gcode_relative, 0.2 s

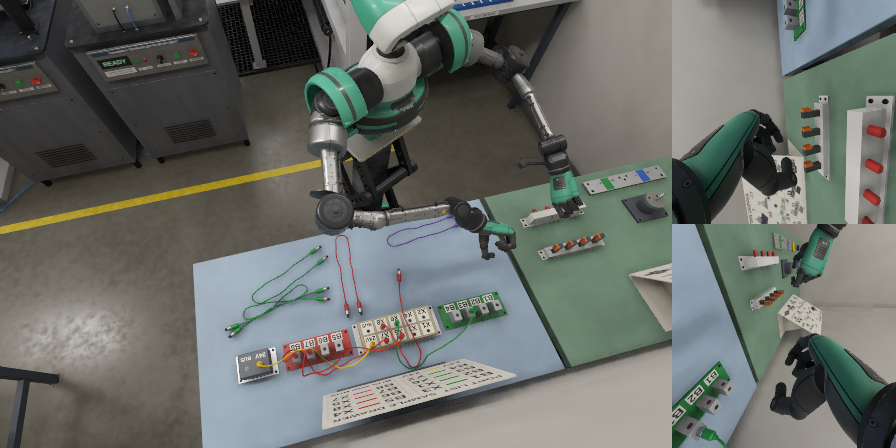R 571 -46 1048, 70 -19 -68, 28 96 2, 17, tips 17 25 107, 17 70 108, 7 43 75, -10 40 66, -22 39 59. L 604 288 994, 64 37 -68, -50 87 0, 14, tips 17 -26 106, 17 -67 107, 6 -43 74, -10 -40 66, -21 -39 59. Base. Camera 611 -649 2021, -38 27 -88, 62 78 -3

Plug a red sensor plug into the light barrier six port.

T1 G91 G1 X-23.6 Y-44.6 Z-10.8 A3.9 B11.9 C-7.5 S16.8
T2 G91 G1 X0.0 Y0.0 Z0.0 A0.0 B0.0 C0.0 S14.5
